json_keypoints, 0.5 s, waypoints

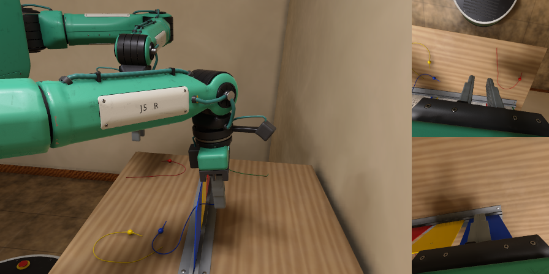R 726 -133 134, 14 1 -99, 7 -100 0, 0. L 488 73 163, 0 0 -100, -5 100 0, 24. Camera 769 -623 465, -14 91 -38, 99 17 4
{"right": {"points": [709.6, -134.4, 253.3, 725.4, -123.4, 134.4, 726.8, -143.3, 134.4]}, "left": {"points": [488.3, 73.1, 283.5, 486.8, 95.0, 163.4, 489.1, 51.1, 163.5]}}

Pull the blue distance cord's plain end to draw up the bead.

{"right": {"points": [784.5, -43.8, 164.2, 844.6, -30.2, 60.8, 846.0, -50.2, 60.9]}, "left": {"points": [488.4, 73.2, 283.5, 486.9, 95.2, 163.5, 489.2, 51.2, 163.5]}}
